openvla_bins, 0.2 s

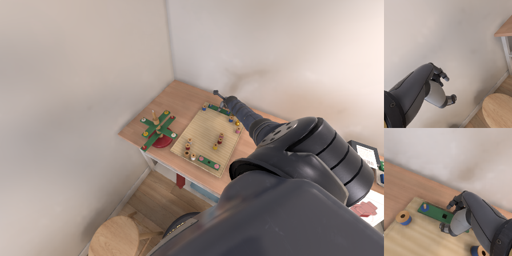R 193 -139 1020, -31 41 86, 50 -70 51, 26, tips 15 18 124, 15 76 126, 6 44 74, -10 40 66, -21 39 60. L -497 398 359, -16 40 90, 62 75 -22, 26, tips 15 -18 124, 15 -75 126, 7 -44 74, -10 -40 66, -22 -39 60. Base. Head -40 54. Camera 781, 0 -59 -81

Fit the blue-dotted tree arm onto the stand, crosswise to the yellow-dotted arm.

129 133 136 128 128 128 70 128 128 128 128 128 128 128 128 128 128 128 128 128 128 128 128 128 128 128 128 128 70 128 128 128 128 128 128 128 128 128 128 128 128 128 128 128 128 128 128 128 128
